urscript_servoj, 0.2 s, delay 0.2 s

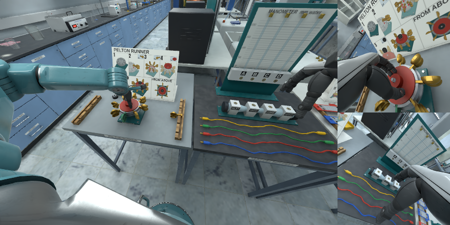R joints 105 53 -72 117 72 -92 60, 497 -222 1147, 0 0 -100, 100 0 0, 96, tips 15 -12 123, 21 106 124, 4 106 125. L joints 104 65 -111 115 49 -82 103, 496 376 952, 0 1 -100, -71 -70 -1, 47, tips 15 -16 124, 21 -78 126, 4 -77 125. Torso joints 310. Base. Camera 142 27 1364, 64 23 -74, 34 -94 0
servoj([1.8310, 0.9291, -1.2620, 2.0352, 1.2564, -1.6065, 1.0544]) # right
rq_move(0) # right
set_thumb([0.015, -0.012, 0.123]) # right
set_index([0.021, 0.106, 0.124]) # right
set_middle([0.004, 0.106, 0.125]) # right
servoj([1.8174, 1.1258, -1.9336, 2.0110, 0.8557, -1.4326, 1.7951]) # left
rq_move(131) # left
set_thumb([0.015, -0.016, 0.124]) # left
set_index([0.021, -0.078, 0.126]) # left
set_middle([0.004, -0.077, 0.125]) # left
set_torso([0.310])
set_base([0.000, 0.000, 0.0000])

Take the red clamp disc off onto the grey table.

servoj([1.8224, 1.1372, -1.9282, 2.0075, 0.8756, -1.4199, 1.7683]) # left
rq_move(177) # left
set_thumb([0.015, -0.026, 0.124]) # left
set_index([0.021, -0.067, 0.126]) # left
set_middle([0.004, -0.067, 0.125]) # left
